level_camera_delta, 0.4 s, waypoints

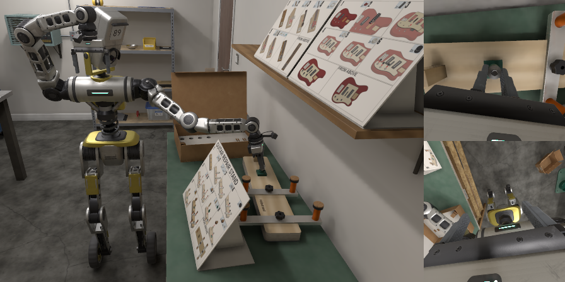R -474 271 1227, 0 100 0, -99 0 -13, 110. L 263 694 1235, 30 95 -6, -21 0 -98, 26. Base. Camera 783, 2 42 91, 100 -4 0

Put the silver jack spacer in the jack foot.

R500500500 L500506500500500500474 B500500500
